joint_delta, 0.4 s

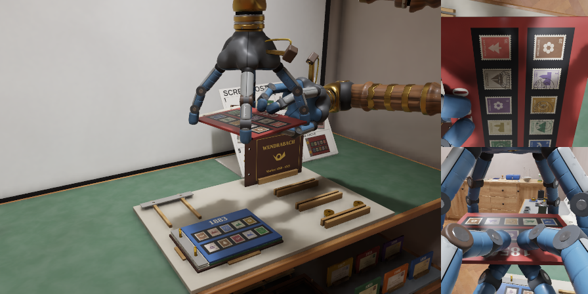R joints 66 20 -83 81 111 -85 39, 536 -6 292, -17 99 0, 70 12 -70, 19, tips 0 -19 178, 18 -1 177, -1 19 177, -19 0 178. L joints -86 59 100 117 -57 -96 -68, 523 53 292, 0 -1 -100, -81 58 -1, 195, tips 0 117 173, 116 -1 175, 1 -115 175, -117 1 175. Torso joints 555. Base. Camera -116 474 506, 82 -45 -34, -49 -87 -2

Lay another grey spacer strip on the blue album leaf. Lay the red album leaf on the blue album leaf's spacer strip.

R509547519460536451479510t500496501i505501502m501505502r494499501 L500503508495500509525500t500492503i489504504m497511504r512497505 B500500500
